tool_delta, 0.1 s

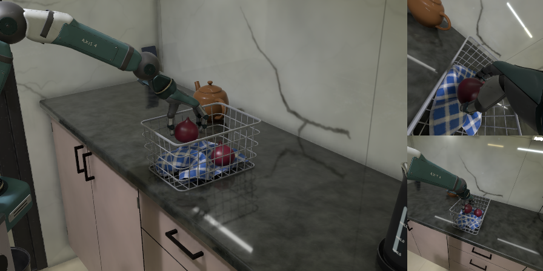R -62 550 1349, 0 100 0, 93 0 38, 67, tips 15 7 125, 21 88 126, 4 89 126. Camera 674, -1 39 92, 100 2 0

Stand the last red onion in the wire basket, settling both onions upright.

R500500518500500500486t500512500i499493500m500495500
